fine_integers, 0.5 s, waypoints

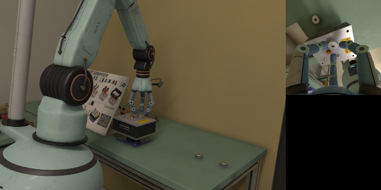R 389 74 142, 1 0 -100, -78 -63 -1, 35, tips 0 -26 146, 22 13 146, -22 12 147. Base. Camera -478 -728 472, 72 66 -22, 68 -73 5
38909,7445,14238,-28290,13526,-53,3452,0,-2569,14616,2163,1271,14619,-2167,1247,14659,0,0,0

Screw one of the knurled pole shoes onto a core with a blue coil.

38928,7529,13354,-31211,-3554,-106,3435,0,-2577,14614,2171,1283,14614,-2188,1322,14655,2,17,0
